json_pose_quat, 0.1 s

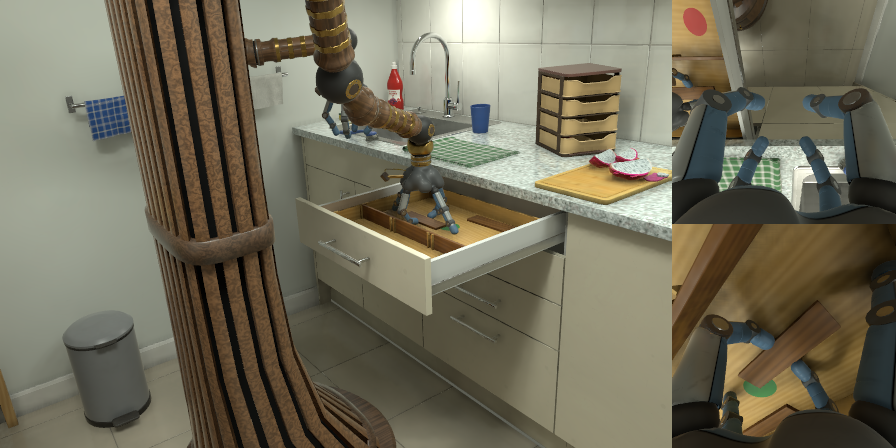R 571 84 773, 0 0 -100, 100 0 0, 40, tips 0 -31 162, 137 0 165, 0 29 162, -137 0 165. L 538 400 1018, 0 0 -100, -70 71 0, 80, tips 0 49 179, 50 0 179, 0 -50 179, -50 0 179. Base. Camera -485 -1205 1413, 47 81 -35, 85 -53 -8
{"right": {"position": [0.571, 0.084, 0.773], "rotation": [0.002, 0.706, 0.709, 0.001], "gripper": 0.040, "thumb": [0.000, -0.031, 0.162], "index": [0.137, 0.000, 0.165], "middle": [0.000, 0.029, 0.162], "ring": [-0.137, 0.000, 0.165]}, "left": {"position": [0.538, 0.400, 1.018], "rotation": [0.001, 0.381, -0.925, 0.002], "gripper": 0.080, "thumb": [0.000, 0.049, 0.179], "index": [0.050, 0.000, 0.179], "middle": [0.000, -0.050, 0.179], "ring": [-0.050, 0.000, 0.179]}, "base": [0.000, 0.000, 0.000]}

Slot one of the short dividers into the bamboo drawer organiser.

{"right": {"position": [0.570, 0.084, 0.771], "rotation": [0.000, 0.706, 0.708, 0.001], "gripper": 0.026, "thumb": [0.000, -0.027, 0.160], "index": [0.129, 0.000, 0.171], "middle": [0.000, 0.022, 0.159], "ring": [-0.129, 0.000, 0.171]}, "left": {"position": [0.538, 0.399, 1.018], "rotation": [0.001, 0.381, -0.925, 0.001], "thumb": [0.000, 0.050, 0.179]}}
